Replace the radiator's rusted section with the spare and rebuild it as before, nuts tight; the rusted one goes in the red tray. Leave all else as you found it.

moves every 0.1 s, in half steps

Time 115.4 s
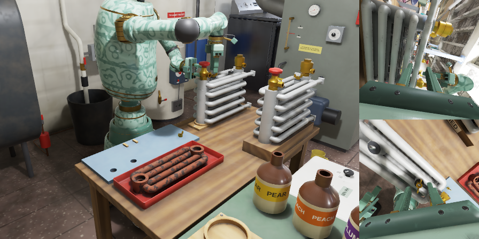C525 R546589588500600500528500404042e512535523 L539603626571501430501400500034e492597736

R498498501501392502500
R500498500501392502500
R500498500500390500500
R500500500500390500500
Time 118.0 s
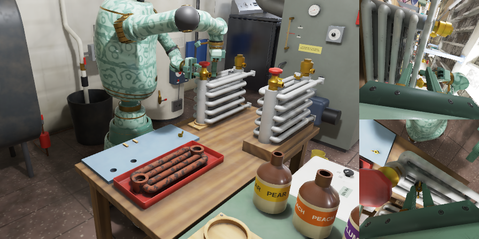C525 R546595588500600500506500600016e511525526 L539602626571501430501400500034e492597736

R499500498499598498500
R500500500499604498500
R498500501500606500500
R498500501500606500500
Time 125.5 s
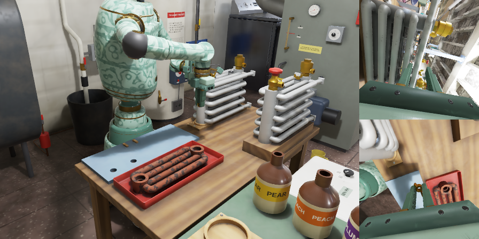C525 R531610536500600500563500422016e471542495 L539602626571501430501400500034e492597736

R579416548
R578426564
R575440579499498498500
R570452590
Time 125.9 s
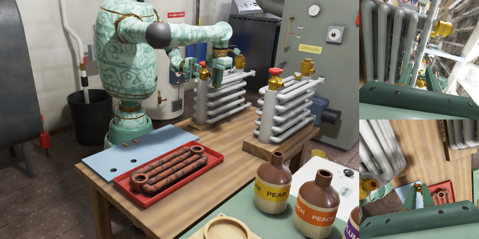C525 R548593549500600500564500423016e491536504 L539602626571501430501400500034e492597736

R563464600
R556472608
R549480611
R543488616
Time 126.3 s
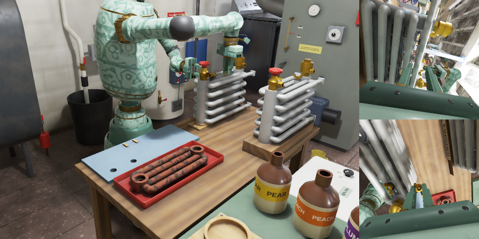C525 R561587573499600499564500423016e509532521 L539603626571501430501400500034e492597736

R538492619
R533494620
R528496619
R523496613
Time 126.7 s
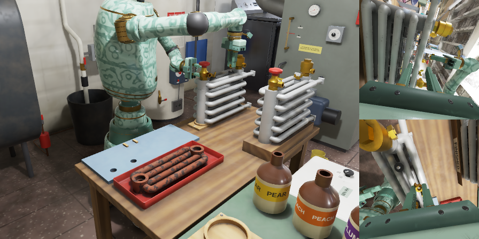C525 R568585599499600499564500423016e522531543 L539603626571501430501400500034e492597736

R516496591
R511498564
R507500532
R502500509
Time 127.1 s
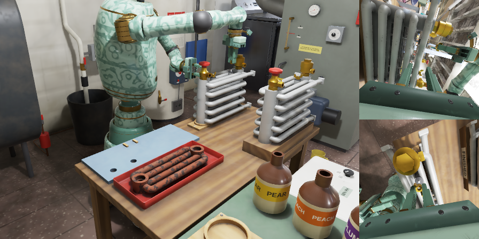C525 R571585614500600500564500423016e526531557 L539602626571501430501400500034e492597736

hold
hold
hold
R499506498
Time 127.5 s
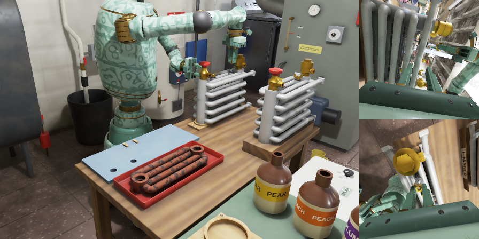C525 R571585614500600500564500423016e526531557 L539602626571501430501400500034e492597736

R499516498
R499526498
R498532497
R498528497
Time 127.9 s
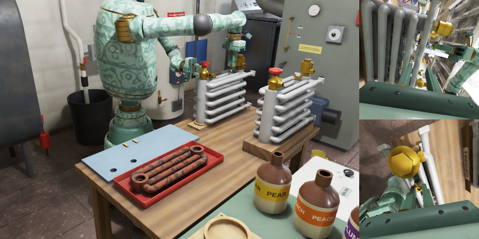C525 R571590614500600500564500423016e526534556 L539603626571501430501400500034e492597736

R497522500
R498516501
R500510500
R499504498
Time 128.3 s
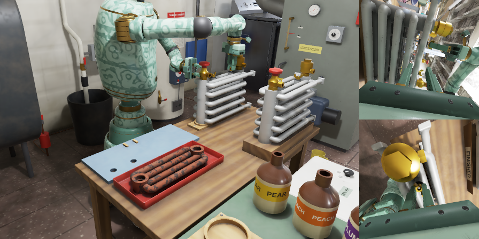C525 R571594614500600500564500423016e526536556 L539602626571501430501400500034e492597736

hold
hold
R499504498500546500500
R499502498499592498500
R499502498499606498500
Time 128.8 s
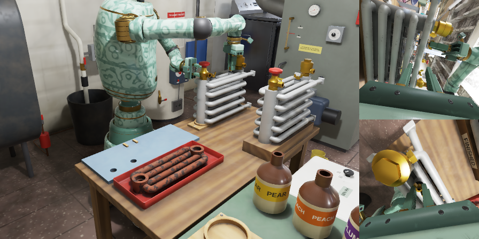C525 R571594614500600500535500406016e526537556 L539603626571501430501400500034e492597736

R499502498500610500500
R499502498500610500500
R498502497500610500500e501526502
R498502497498610501500
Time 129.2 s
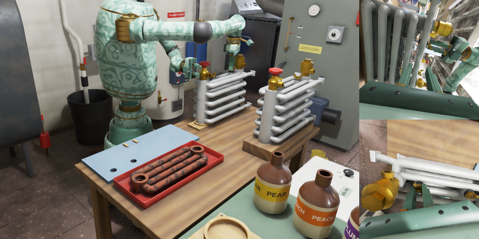C525 R571594614500600500455500411016e526541556 L539602626571501430501400500034e492597736

R498502497498610501500
R498498497500610500500
R498492497498610501500
R498492497498610501500
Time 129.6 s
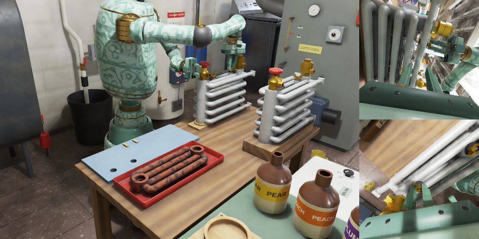C525 R571594614500600500403500474016e526545556 L540603626571501430501400500034e492597736

R496492498499602498500
R496492498499564498500
hold
R496492498498504501500
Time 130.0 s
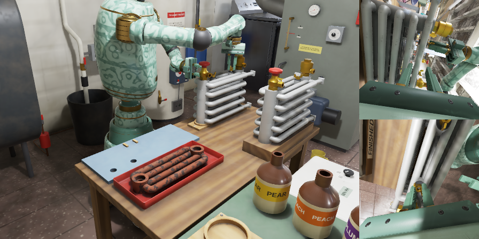C525 R571594614500600500402500522016e526548557 L540603626571501430501400500034e492596736

hold
hold
R496492498500500500532
hold
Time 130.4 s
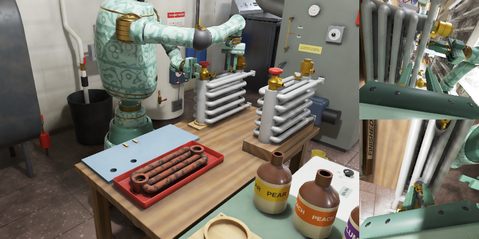C525 R571593614500600500402500522033e526548556 L540602626571501430501400500034e492596736

hold
hold
R499498498
R488494494
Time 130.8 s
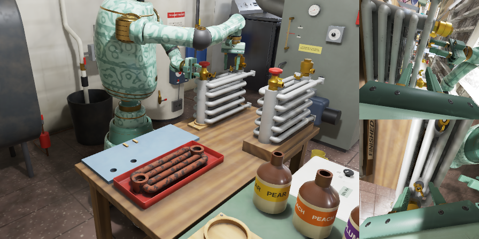C525 R570593614500600500402500522048e526547556 L539603626571501430501400500034e492596736

R477492490
R467494483
R460498477
R457498493e493514475
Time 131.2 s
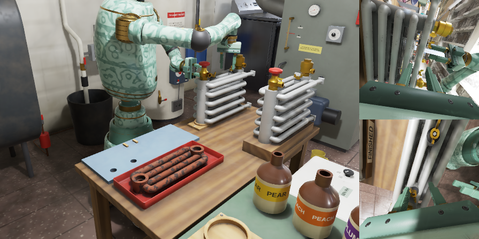C525 R563592610501600500403501522048e524549548 L539603626571501430501400500034e492597736

R456498518
R473500543
R495500559
R521500554
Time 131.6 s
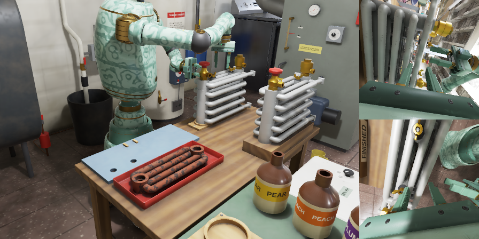C525 R559592618500600500403500522048e526549554 L539602626571501430501400500034e492597736

R542498536
R548498504
R545500476
R525500453
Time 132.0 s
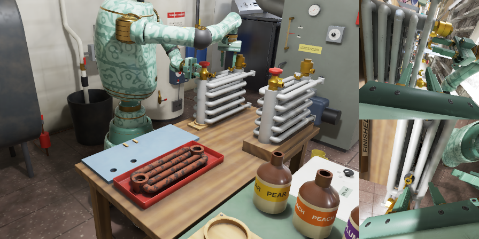C525 R569592619500600500402500522048e527547558 L539602626571501430501400500034e492597736

R503500440
R476500445
R455500461
R448498494
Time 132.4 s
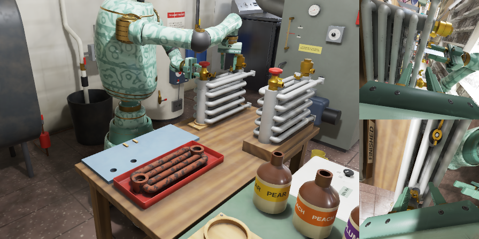C525 R564592609501600500402500522048e525549549 L539603626571501430501400500034e492597736

R453498523
R473500548
R497500560
R523500553
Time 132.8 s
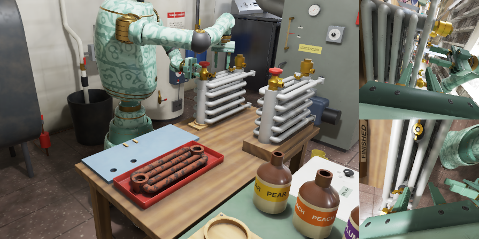C525 R559592617500600500403500522048e526549554 L539602626571501430501400500034e492597736

R541500537
R548498507
R543498477
R527498452
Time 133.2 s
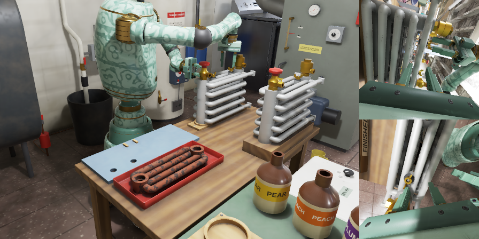C525 R568592620499600500402500522048e527547561 L539602626571501430501400500034e492597736

R503500440
R477500447
R458500461
R450500493
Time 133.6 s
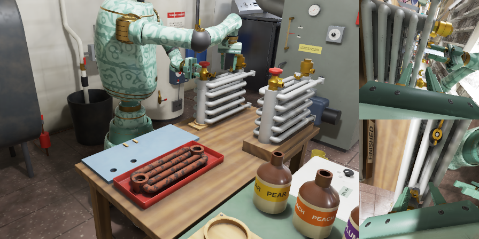C525 R565592609500600500402500522048e525548549 L539603626571501430501400500034e492597736

R453500523e498514501
R471498547e506512531
R495500559
R521500554
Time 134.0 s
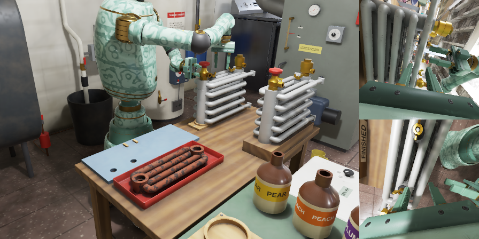C525 R559592617500600500403500523048e525550554 L539602626571501430501400500034e492596736

R539498538
R548498507
R546500478
R528500454
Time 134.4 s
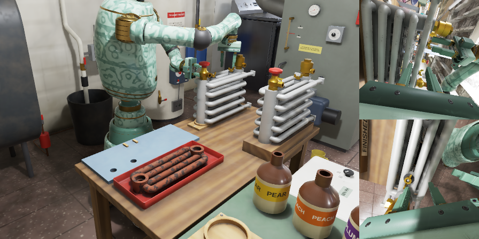C525 R568592620499600500402500522048e527548561 L539602626571501430501400500034e492597736

R505500441
R477500447
R457500460
R450500490
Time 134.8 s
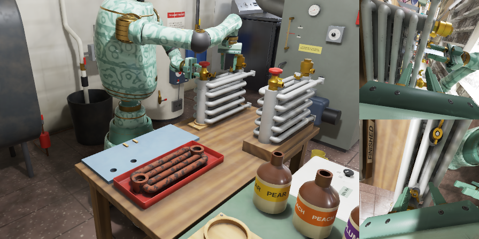C525 R565593609501600500402501522048e524549549 L539603626571501430501400500034e492596736

R453500521
R474500545
R494496555
R502482536
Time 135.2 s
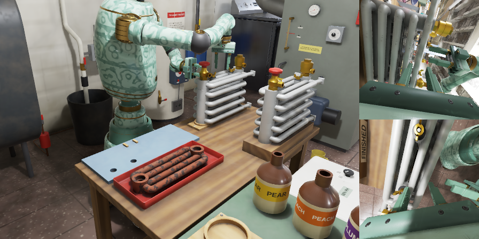C525 R559593617500600500403500523048e525550553 L539602626571501430501400500034e492596736

R503468510
R502476499
hold
hold
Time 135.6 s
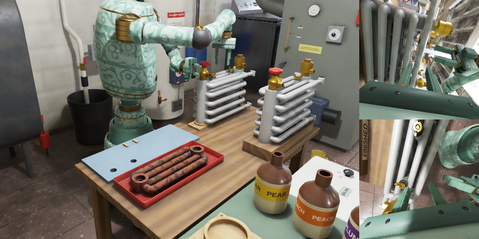C525 R559588618500600500402500522048e526547555 L539602626571501430501400500034e492596736

hold
hold
R542500483500454500494
R580502470501408502500
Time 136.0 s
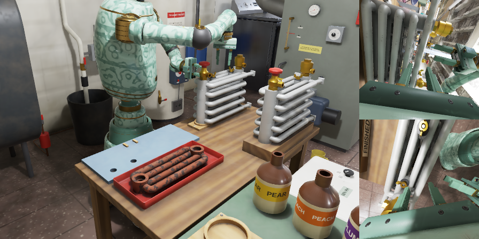C525 R563589617500600500400500508042e526545555 L539602626571501430501400500034e492596736

R559500478501394502500
R520498490502390499500
R500498497500390497500
R499498498499392498500e500488500
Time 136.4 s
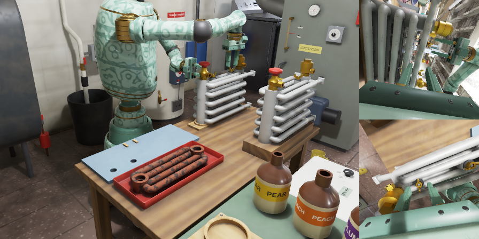C525 R571589614500600500427500432042e526539556 L539602626571501430501400500034e492596736

R500498500500392500500
R498500501501392502500
R499498498501392502500
R499498498500392500500
